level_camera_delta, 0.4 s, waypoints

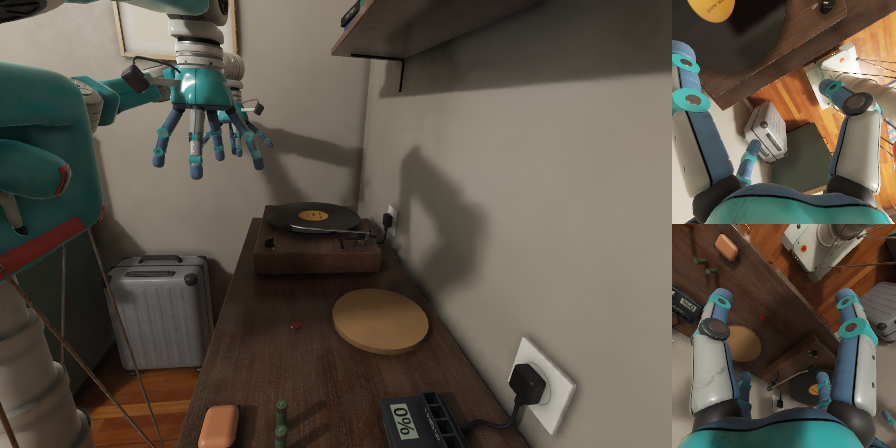R -188 86 472, 0 100 0, -14 0 99, 126, tips 0 -73 123, 72 0 123, 0 72 123, -72 0 123. L -270 126 873, 8 99 -6, 40 -9 -91, 93, tips 0 55 124, 96 0 108, 0 -51 123, -96 0 108. Camera 1211, 2 35 94, 100 -6 0

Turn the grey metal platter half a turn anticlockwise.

R492500428500500500500 L561523534492468490481t500490500i500500501m500513499r500500501
